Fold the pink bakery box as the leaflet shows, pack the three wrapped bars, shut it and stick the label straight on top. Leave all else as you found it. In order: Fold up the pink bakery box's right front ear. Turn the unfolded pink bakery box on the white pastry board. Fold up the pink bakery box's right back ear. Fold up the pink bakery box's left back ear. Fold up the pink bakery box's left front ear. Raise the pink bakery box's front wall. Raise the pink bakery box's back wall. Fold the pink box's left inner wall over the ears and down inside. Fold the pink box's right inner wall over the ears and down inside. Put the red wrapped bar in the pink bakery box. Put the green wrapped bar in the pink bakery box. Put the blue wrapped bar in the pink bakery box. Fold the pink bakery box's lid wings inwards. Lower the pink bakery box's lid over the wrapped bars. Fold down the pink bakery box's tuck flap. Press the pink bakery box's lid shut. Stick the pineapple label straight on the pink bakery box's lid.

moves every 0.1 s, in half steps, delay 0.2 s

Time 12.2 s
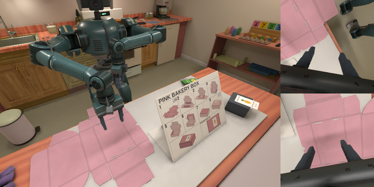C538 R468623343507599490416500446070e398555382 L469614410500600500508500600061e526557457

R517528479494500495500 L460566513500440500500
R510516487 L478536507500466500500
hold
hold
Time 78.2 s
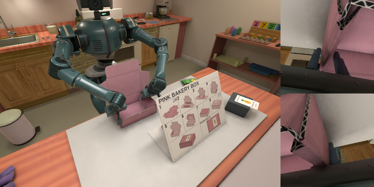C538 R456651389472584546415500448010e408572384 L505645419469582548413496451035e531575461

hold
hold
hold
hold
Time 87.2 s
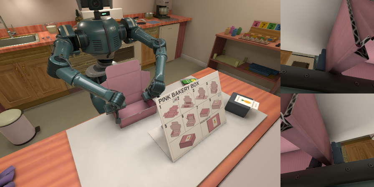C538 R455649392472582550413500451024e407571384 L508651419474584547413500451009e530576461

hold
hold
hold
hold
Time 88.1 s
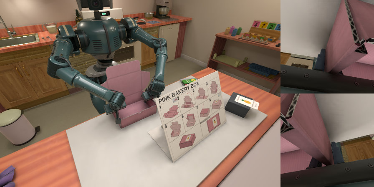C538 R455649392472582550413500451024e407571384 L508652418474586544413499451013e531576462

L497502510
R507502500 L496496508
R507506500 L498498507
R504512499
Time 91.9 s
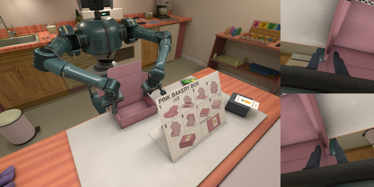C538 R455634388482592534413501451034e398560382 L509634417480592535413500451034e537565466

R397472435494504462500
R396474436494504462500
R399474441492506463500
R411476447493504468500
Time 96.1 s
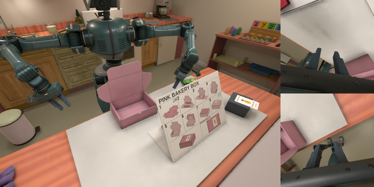C538 R403620371533594509409535477034e333558419 L559632434473595512460500408034e579559496

L621506579502448499500
L614506574500450497500
L596506563500458497500
L574504547502468499500
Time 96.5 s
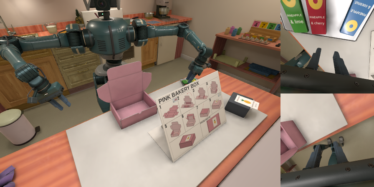C538 R403620371533594509409535477034e333558419 L585633452470595500501500400034e578564519

L541502524500482500500
hold
L500500500
hold
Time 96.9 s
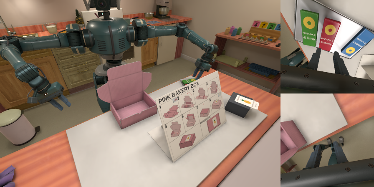C538 R403620371533594509409534477034e333558419 L598634460471595494521500402034e576566526

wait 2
L499500498
hold
L499500498
hold
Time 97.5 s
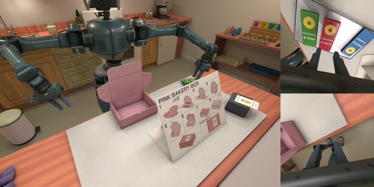C538 R403620371533594509409534477034e333558419 L598634460471596494521500402034e576566526

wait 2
L499528506500502500520
L500558510500504500500
L502568509
L499564506500502500500
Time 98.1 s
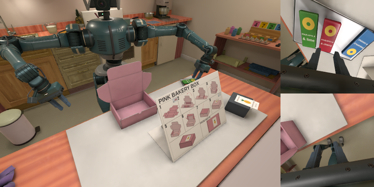C538 R403620371533594509409534477034e333558419 L598638461471596494520500402040e576566526

L500554503
L500540500
L500524503
hold
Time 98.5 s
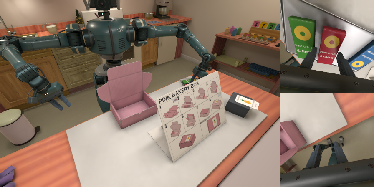C538 R403620371533594509409535477034e333558419 L598649462471596494518500402054e577566522

L500524503
hold
L500522503500500500503
L498510501
L498496501
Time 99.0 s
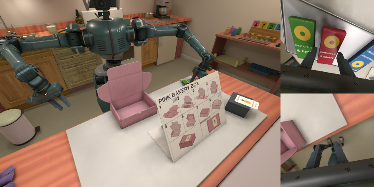C538 R402620371534594509409535477034e333558419 L598649462471596494518500402054e577566521

L503492498
L506494495
L505506496
L503518498
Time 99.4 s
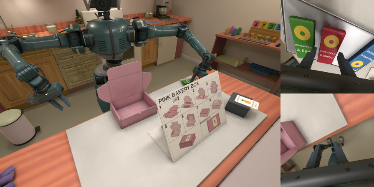C538 R403620371533594509409534477034e333558419 L598649461471596495518501402056e577567521

L502520499
L500516500
hold
L500502500
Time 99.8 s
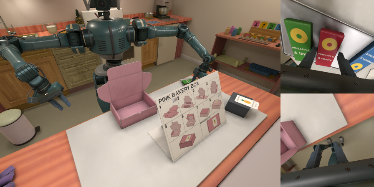C538 R403620371533594509409534477034e333558419 L599652461471596494518500402056e577567519

hold
hold
L500500500500500500497
L500500500500500500496
hold
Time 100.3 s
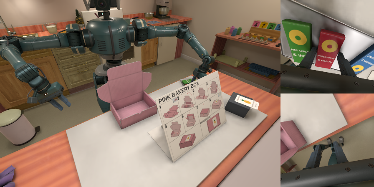C538 R403620371533594509409534477034e333558419 L599653461471596494518500402056e578567519

L500500500500500500497
hold
L500500500500500500497
hold
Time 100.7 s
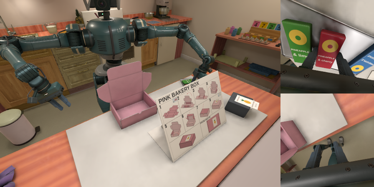C538 R403620371533594509409534477034e333558419 L599653461471596494518500402049e578567519

hold
L500484500500500500496
L500456500500500500509
L495424496
L485400491500504500500
L459410476500512500500
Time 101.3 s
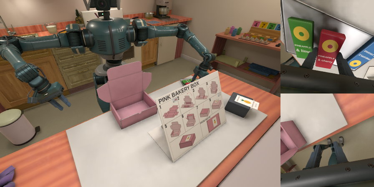C538 R403620371533594509409534477034e333558419 L599646461471596494518500402049e577566521

L419446454501522502500
L393478439501530502500
L385492432501534502500
Re501500502 L382496432500534500500e511484436
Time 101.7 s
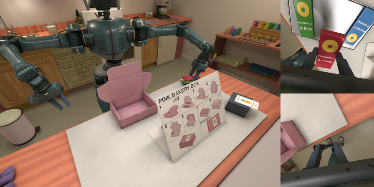C538 R403620371533594509409534477034e333558419 L586631453471596498506500400050e576565524

L382498432498534501500
L385496432498534501500
L383498433501534502500
L382498432500532500500e493482392
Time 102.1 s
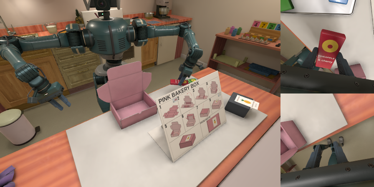C538 R403620371533594509409534477034e333557419 L561630439472596506480500402050e579563511

L382498432498532501500e482482385
L385496432498534501500e470486379
L385496432498534501500e458490376
L385496432498532501500e447492382
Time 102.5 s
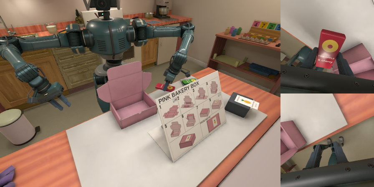C538 R403620371533594509409534477034e333558419 L535629424474596513455500410050e577559487

L385496432498532501500e434494384
L385496432500532500500
L385496432500534500500
L386496434498532501500
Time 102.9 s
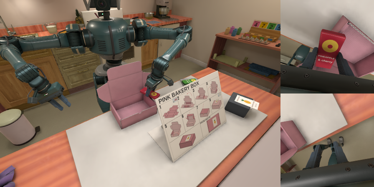C538 R403620371533594509409534477034e333558419 L509629409478596519434500425050e565557460

L391496437498530501500
L405496445500528500500
L422498454500524500500
L448498469498516501500
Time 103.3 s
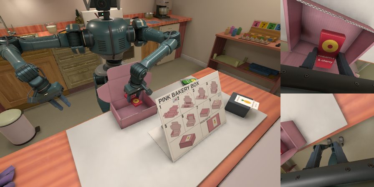C538 R403620371533594509409534477034e333558419 L485628394483596524418500443050e544559439

L480500487
L498500497
hold
hold
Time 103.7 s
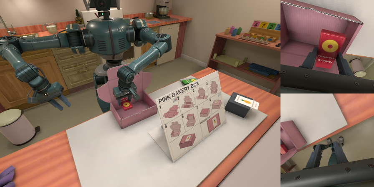C538 R403620371533594509409534477034e333558419 L476628389486596525413500451050e530561432

hold
hold
L503498500
hold
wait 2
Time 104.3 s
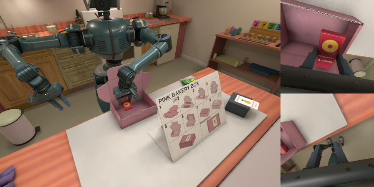C538 R403620371533594509409534477034e333558419 L476628389486596525413500451050e530561432

L496534495
L493572490500498500500
L495592494
L499590496
L500574500
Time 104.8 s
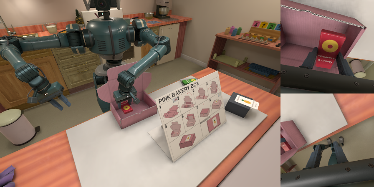C538 R403620371533594509409534477034e333558419 L475636388485596526413500450050e528566431

L500550500
L500526500
hold
hold
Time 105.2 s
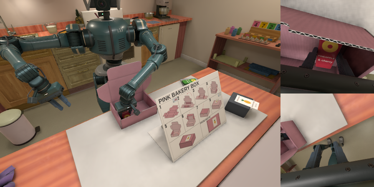C538 R403620371533594509409534477034e333558419 L475652388485596525413500450050e525575431

L500502500500500500510
L500502500500500500507
L500500500
hold
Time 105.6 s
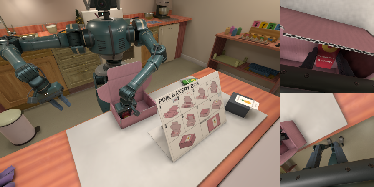C538 R403620371533594509409534477034e333558419 L475653388485596525413500450050e524575431

L500474500
L500428500
L513396507499496498500
L534388524499490498500
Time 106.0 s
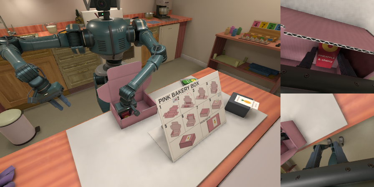C538 R403620371533594509409534477034e333558419 L475651388485596525413500450057e525574431

L567416547499482496500e584432541
L599464573498472494500
L620498587497464492500
L625506591498462491500
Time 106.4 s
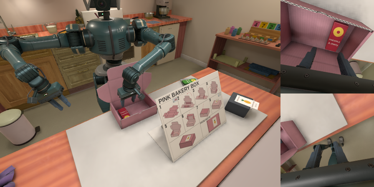C538 R403620371533594509409535477034e333558419 L483630393485596523417501444057e538560436

L626508592498462491500
L626508592498464491500
L626508592498464491500
L628508591498462491500e560504643
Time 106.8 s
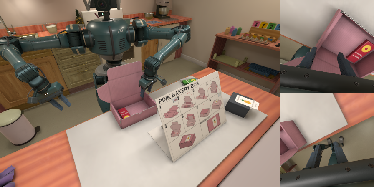C538 R403620371533594509409535477034e333558420 L509630412486598516436503423057e563555458

L628508591498462491500
L627508594498464491500
L627508594498464491500
L629508595497462490500
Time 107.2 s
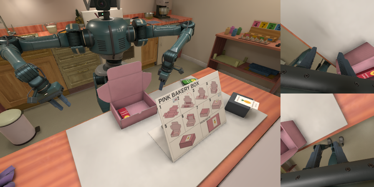C538 R403620371533594509409535477034e333557419 L537631432488599509461504408057e578556490

L629508595499462488500
L629508595500462490500
L627508594498464491500e461540600
L625506591498464491500e461540583
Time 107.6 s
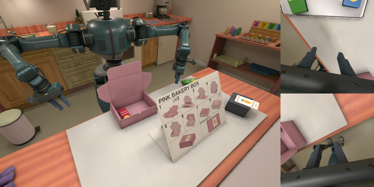C538 R403620371533594509409535477034e333558419 L564632452493600504488503401057e577565523

L612506583498468491500e467532558
L591506569500474493500
L562504548501482494500
L529502521
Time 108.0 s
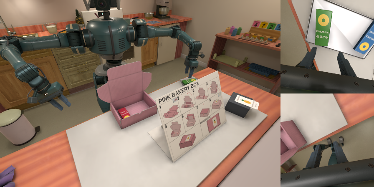C538 R403620371533594509409534477034e333558419 L590633471497600500515500401057e569573542

hold
hold
hold
L498530501500500500504
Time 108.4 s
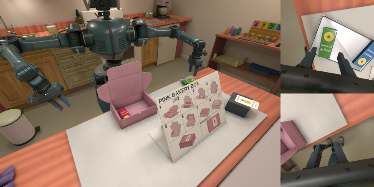C538 R403620371533594509409534477034e333558419 L598634477500600500522500403057e567574545

L496560501
L496570501
L497566500e505502491
L498554501e507494490
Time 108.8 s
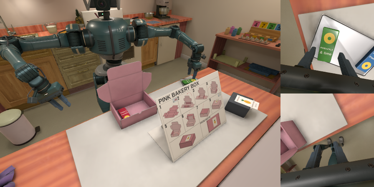C538 R403620371533594509409534477034e333558419 L597640477500600500523500403061e567573544

L500540500e509484488
L499522498
hold
hold
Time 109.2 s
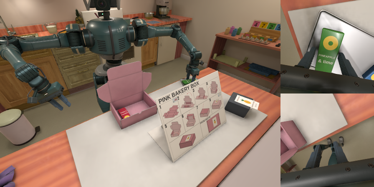C538 R403620371533594509409534477034e333558419 L597653477500600500523500403061e569571541

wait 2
L500500500500500500497
L500500500500500500496
hold
L500500500500500500497
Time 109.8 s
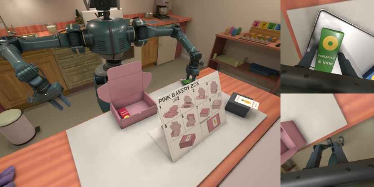C538 R403620371533594509409534477034e333558419 L597653477500600500523500403058e569571541

hold
L500500500500500500497
hold
L500500500500500500497
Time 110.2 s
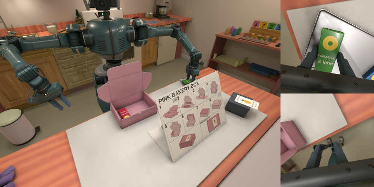C538 R403620371533594509409534477034e333558419 L597653477500600500523500403054e569571541

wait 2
L500494500
L500468500
L499436498
L490406490500504500500
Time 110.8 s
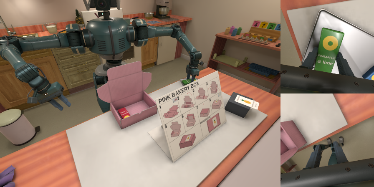C538 R403620371533594509409534477034e333558419 L597653477500600500523500403049e569571541

L476396475500510500500e496504505
L445426444500520500500e513500477
L416466413500530500500
L402488399500536500500
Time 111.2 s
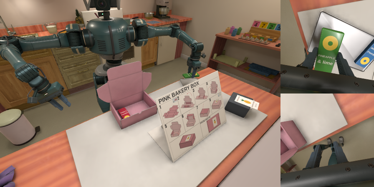C538 R403620371533594509409534477034e333558419 L594635475500600500519500402049e568572544

L400496396500538500500
L398498397500538500500
L399498398500538500500
L399496398498538501500e515464372
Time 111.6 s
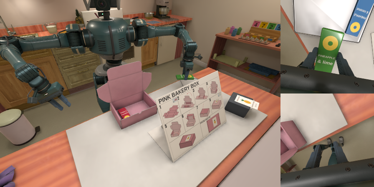C538 R403620371533594509409534477034e333558419 L577630457500600500497500400049e575567528

L396496401500538503500
L391496410500538500500
L382498419498538501500
L379496424498538501500e465480373
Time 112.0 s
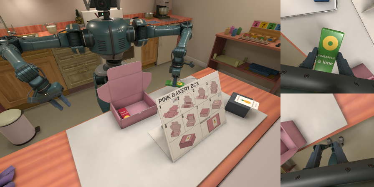C538 R403620371533594509409534477034e333558419 L552629432500600500465500406049e579559500

L375496429498538501500e451478374
L374494431498538501500
L375494432500540500500
L379496434500538500500
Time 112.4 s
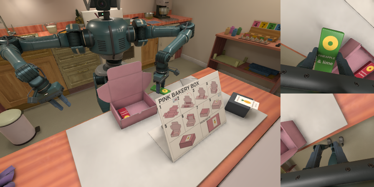C538 R403620371533594509409534477034e333558419 L526629415500600500439500420049e571555471

L386498436498534501500
L404496447498530501500
L426496459498524501500
L462498476498512501500
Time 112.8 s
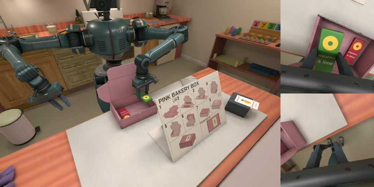C538 R403620371533594509409534477034e333558419 L502628403501600501421501438049e554555447

L490498493
L502498499
hold
L502506499
